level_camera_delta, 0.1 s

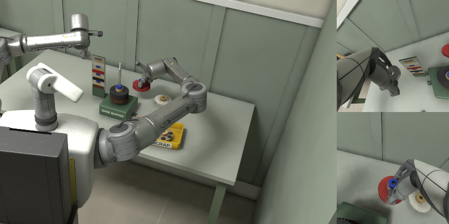R -26 1090 1663, -43 89 16, 35 1 94, 16, tips 16 28 122, 18 72 123, 7 49 68, -11 47 60. L -295 900 1571, 0 100 0, 14 0 -99, 26, tips 15 -20 122, 17 -77 124, 7 -49 68, -11 -47 60. Base. Camera 1929, 6 60 79, 99 -10 0

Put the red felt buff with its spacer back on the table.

R506546507501505500485t500513497i502487495m500500500r500499500 L500499500500500500485t503489498i502512496m500500500r500500500 B500500500
